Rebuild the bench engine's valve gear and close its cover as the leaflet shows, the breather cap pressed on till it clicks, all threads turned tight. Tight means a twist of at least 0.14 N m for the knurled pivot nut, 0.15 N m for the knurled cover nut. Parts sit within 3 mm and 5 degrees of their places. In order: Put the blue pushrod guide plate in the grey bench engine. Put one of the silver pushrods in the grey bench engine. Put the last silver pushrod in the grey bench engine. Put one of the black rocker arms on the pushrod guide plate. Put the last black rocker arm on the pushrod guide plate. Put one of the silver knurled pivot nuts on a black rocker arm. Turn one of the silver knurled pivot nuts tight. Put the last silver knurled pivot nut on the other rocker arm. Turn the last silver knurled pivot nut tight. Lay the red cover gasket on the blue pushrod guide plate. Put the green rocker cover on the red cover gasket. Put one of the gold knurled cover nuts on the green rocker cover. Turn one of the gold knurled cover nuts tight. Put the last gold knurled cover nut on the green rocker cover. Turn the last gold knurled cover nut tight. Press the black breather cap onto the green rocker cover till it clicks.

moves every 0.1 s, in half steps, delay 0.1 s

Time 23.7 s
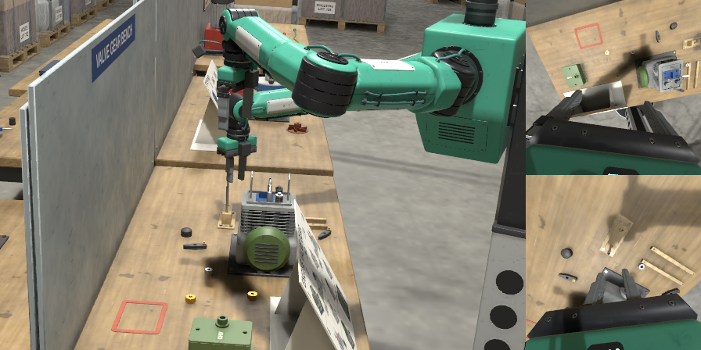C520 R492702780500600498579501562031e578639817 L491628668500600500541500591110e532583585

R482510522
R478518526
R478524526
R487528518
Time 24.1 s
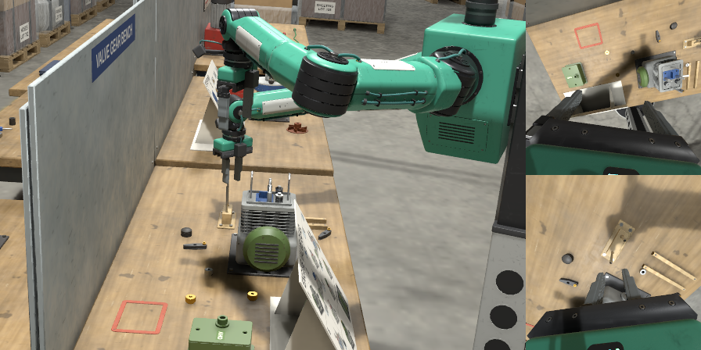C520 R489705783500600498579501562031e576638814 L491628668500600500541500591110e532583585

R496530507502500501500
R502528501
R503524502
R503514502
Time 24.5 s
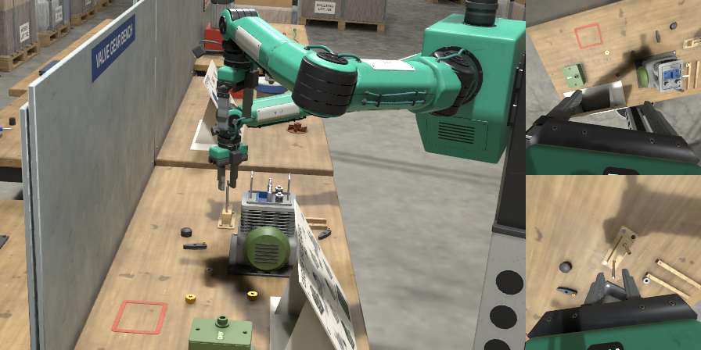C520 R486712786501600498579501562031e575640810 L491628668500600500541500591110e532583585

hold
hold
hold
R503496499500500500469
hold
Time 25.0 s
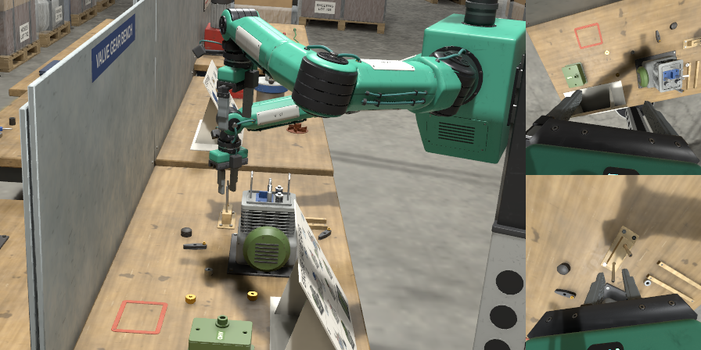C520 R486714786500600498579501562031e575640810 L491628668500600500541500591110e532583585

hold
R503498502
hold
hold
R502488501
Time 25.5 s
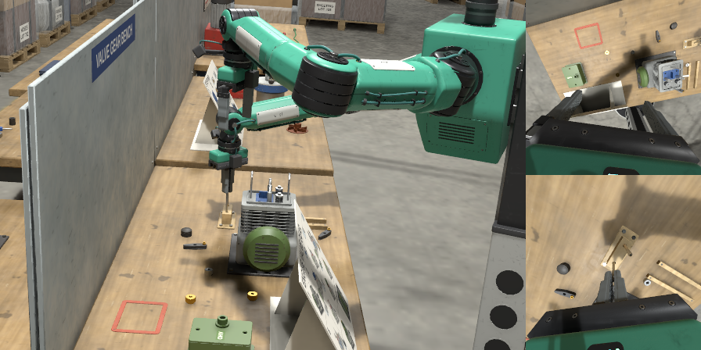C520 R486714786501600498579500562004e575640809 L491628668500600500541500591110e532583585

R502472501
R503456499
R503448499
R505446496499498502500
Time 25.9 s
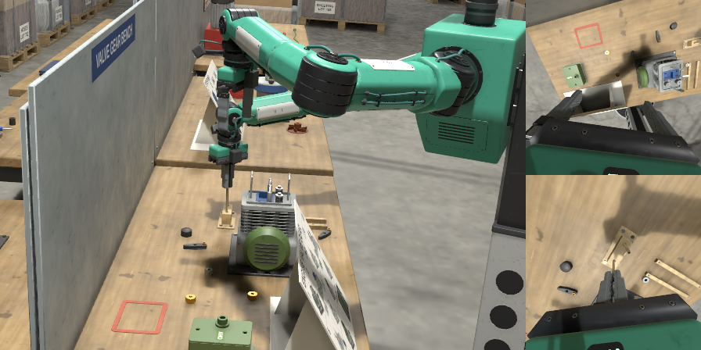C520 R486709786501600499579500562004e575638812 L491628668500600500541500591110e532583585

R506446490499496502500
R514442471499490502500
R525438445500480500500
R533432424500470500500
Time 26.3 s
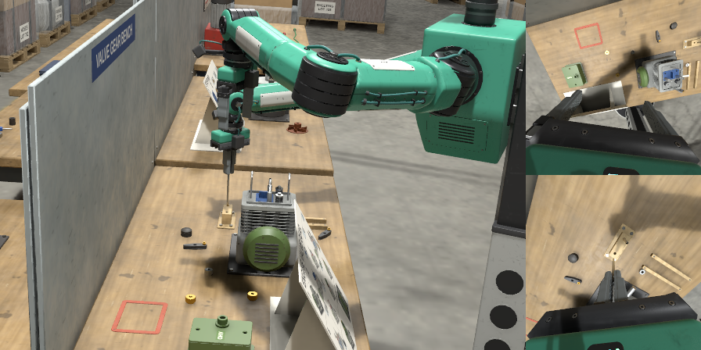C520 R488697782499600498576502565004e576635816 L491628668500600500541500591110e532583585

R535426412500466500500
R537424408500466500500
R537422408500464500500e482482480
R539422409500464500500
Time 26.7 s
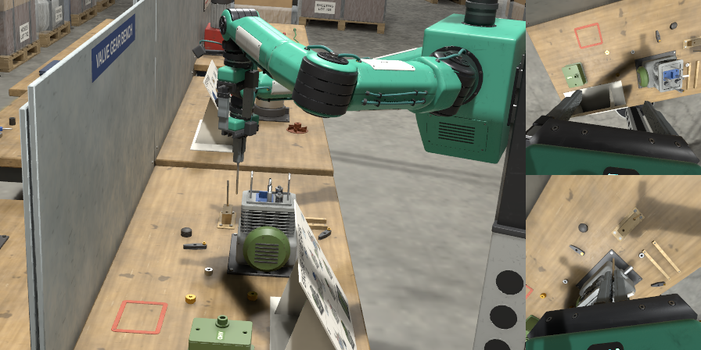C520 R495681764499600499558502581004e574630816 L491628668500600500541500591110e532583585

R539424409500464500500
R538426407500464500500
R540430403499464502500
R535462412499466502500e470460464
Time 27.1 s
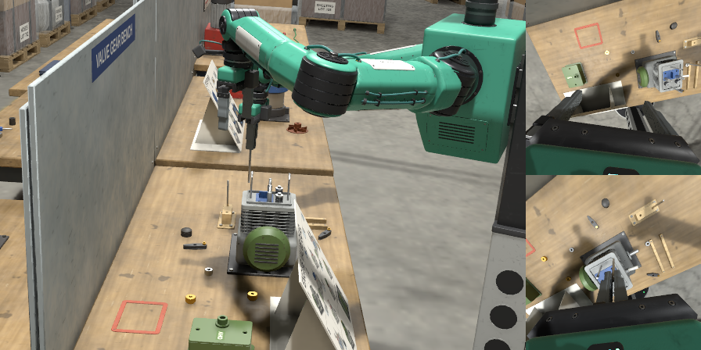C520 R503665744498600499533502594004e569625810 L491628668500600500541500591110e532583585

R530514429502466501500e480478470
R522542455500470500500
R513548482500480500500
R505534499499490502500
